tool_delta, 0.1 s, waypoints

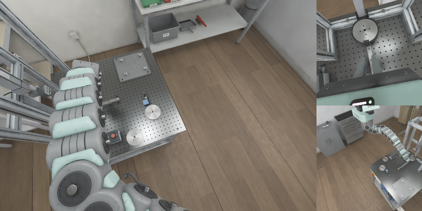R -429 729 310, -41 90 -15, -34 0 94, 17. Base. Camera 1668, 0 93 37, 100 0 0

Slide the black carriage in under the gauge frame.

R478500450500477501554 B500500500
